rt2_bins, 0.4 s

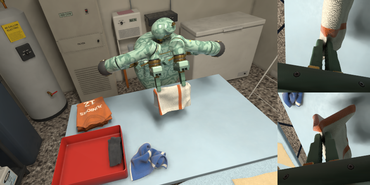R 572 -145 1042, 43 -2 -90, -90 3 -43, 8. L 572 -8 1041, 44 -1 -90, -90 3 -44, 7. Base. Camera 1290 -337 1584, -80 9 -60, 21 97 -12

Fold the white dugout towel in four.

0 133 128 128 129 133 128 243 133 128 128 129 133 127 239 128 128 128
